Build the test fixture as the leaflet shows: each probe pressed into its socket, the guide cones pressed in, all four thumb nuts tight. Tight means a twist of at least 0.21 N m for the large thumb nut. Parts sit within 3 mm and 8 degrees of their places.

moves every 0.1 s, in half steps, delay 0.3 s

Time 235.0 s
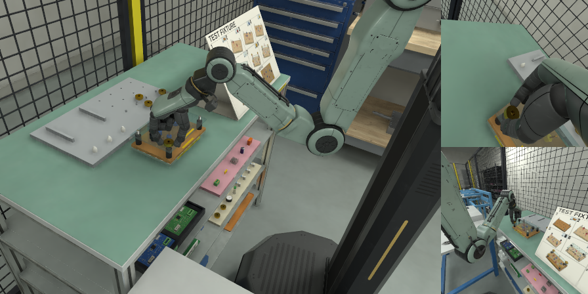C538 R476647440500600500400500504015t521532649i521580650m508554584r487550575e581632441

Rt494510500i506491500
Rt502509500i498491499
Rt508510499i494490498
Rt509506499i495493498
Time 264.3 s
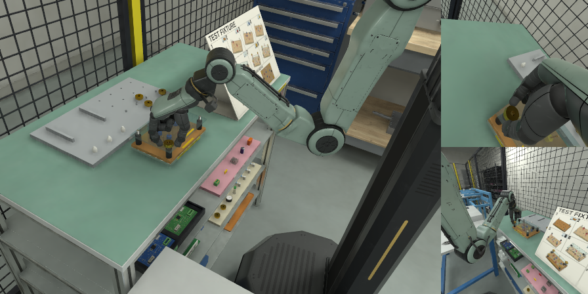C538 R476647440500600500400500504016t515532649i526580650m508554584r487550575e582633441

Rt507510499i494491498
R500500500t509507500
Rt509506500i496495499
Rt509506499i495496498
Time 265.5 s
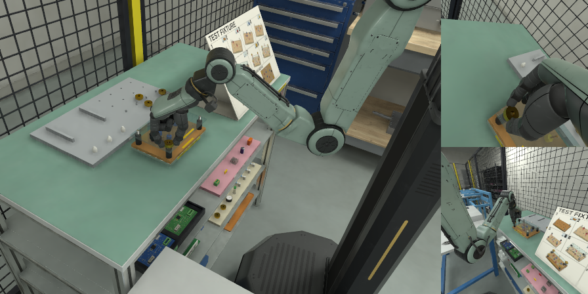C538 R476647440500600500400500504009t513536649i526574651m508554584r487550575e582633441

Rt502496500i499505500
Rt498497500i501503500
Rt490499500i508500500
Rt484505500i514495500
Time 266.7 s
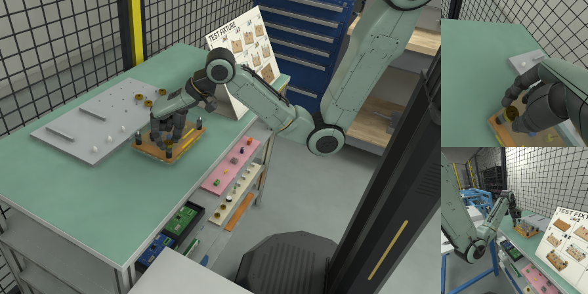C538 R476647440500600500400500504000t503543649i536568650m508554584r487550575e582633441

Rt511504499i494496498
Rt512505498i493496497
Rt513506498i493495497
Rt512507498i493494498
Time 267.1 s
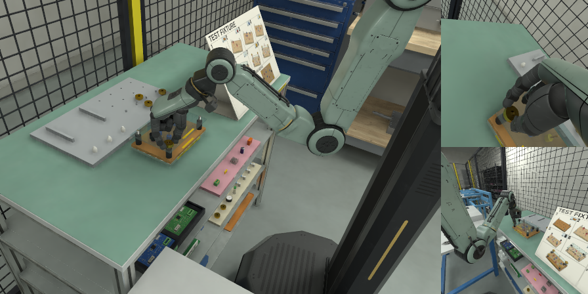C538 R476647440500600500400500504002t505541649i534569651m508554584r487550575e582633441

Rt512509498
hold
Rt504499499i498501499
Rt503496499i499504499
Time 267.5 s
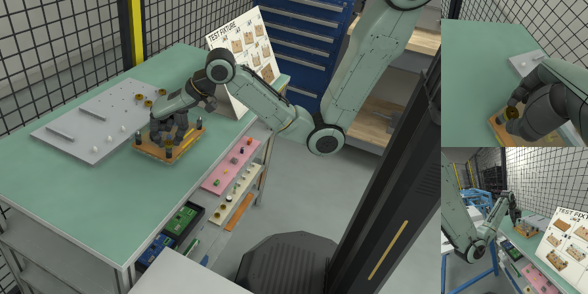C538 R476648440500600500400500504010t514536649i524575651m508554584r487550575e582633441

R500502500t500496499
Rt494498500i505502500
Rt486502500i512498500
Rt483508500i516493500
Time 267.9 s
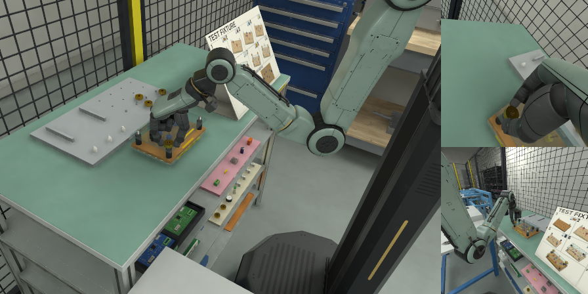C538 R476647440500600500400500504013t520534648i521578650m508554584r487550575e582633441

Rt487510500i512491500
Rt495509500i504491499
Rt503509500i497491499
Rt508509499i495491498
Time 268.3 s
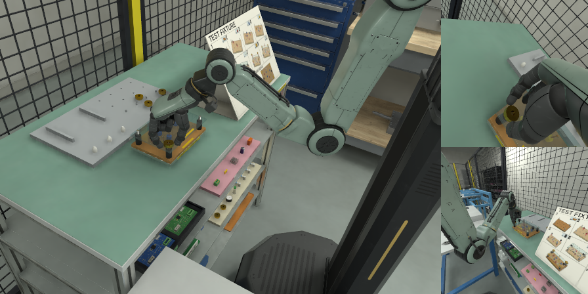C538 R476648440500600500400500504012t507534648i533577650m508554584r487550575e582633441

Rt509506500i496494499
Rt509505500i496495498
Rt509505500i495495498
Rt510504499i494496498
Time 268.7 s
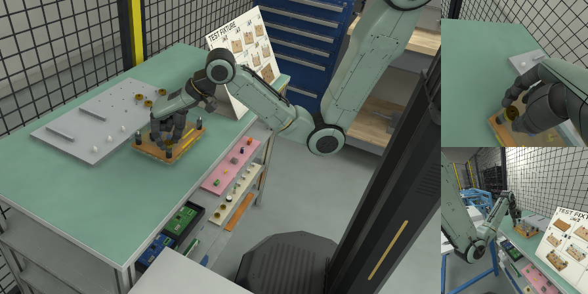C538 R476648440500600500400500504000t503543649i536568650m508554584r487550575e582633441

Rt512504498i493496497
Rt513505498i493495497
Rt514507498i493494498
Rt512508498i494493498
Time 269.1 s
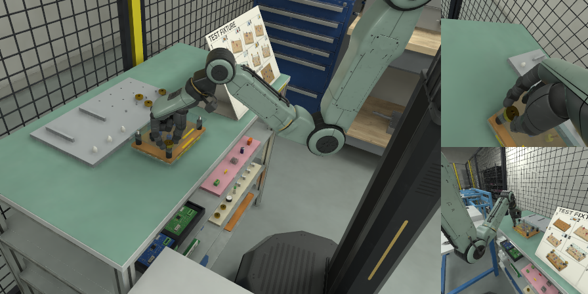C538 R476648440500600500400500504003t505540649i533571651m508554584r487550575e582633441

Rt510510498
Rt505500499i498500499
Rt503498499i499503499
Rt501496499i499504499
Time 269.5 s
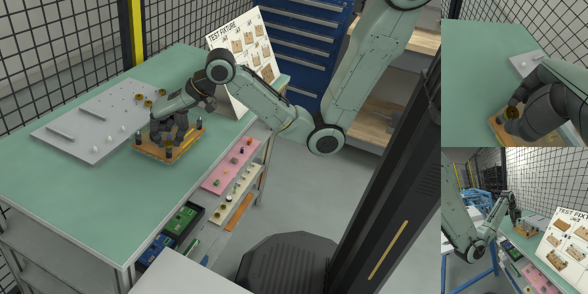C538 R476648440500600500400500504011t516535649i523576651m508554584r487550575e582633441

Rt496498500i502502500
Rt488500500i509499500
Rt483506500i515494500
Rt485509500i515491500
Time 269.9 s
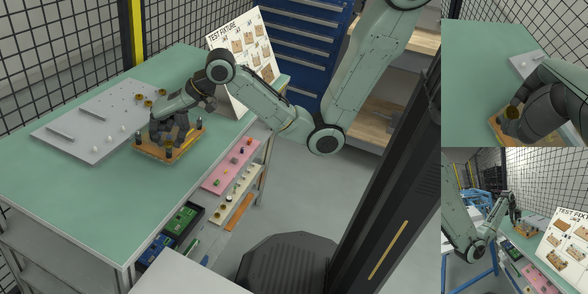C538 R476648440500600500400500504015t521533648i521579650m508554584r487550575e582633441

Rt492509500i508492500
Rt501509500i500492499
Rt507510499i495491498
Rt508509499i494491498
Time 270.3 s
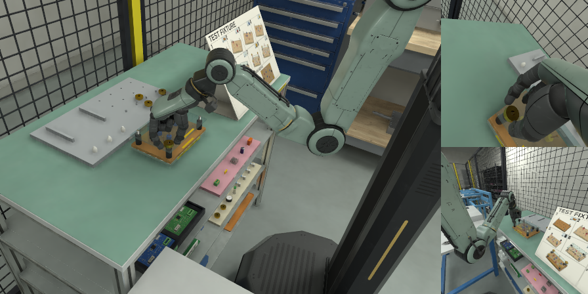C538 R476648440500600500400500504009t504536649i536575650m508554584r487550575e582633441

Rt508506500i495494499
Rt509505499i495495498
Rt511505499i495496498
Rt512505498i494496497
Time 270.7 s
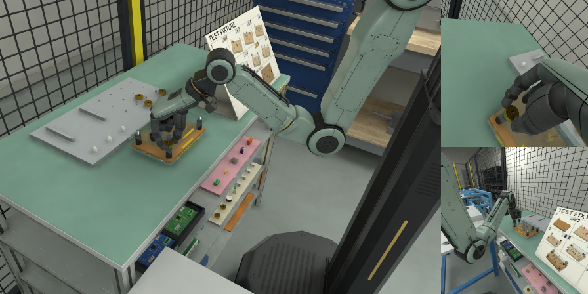C538 R477648440500600500400500504000t503542649i536568650m508554584r487550575e582633441

Rt512506498i493495497
Rt512507498i492494498
Rt511508498i493493498
Rt510509498
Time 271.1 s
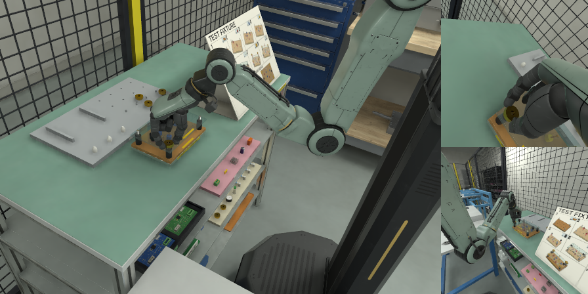C538 R476648440500600500400500504006t508538649i532572651m508554584r487550575e582633441

hold
Rt503499500i499502500
Rt502496499i499505499
Rt500496499i500505499
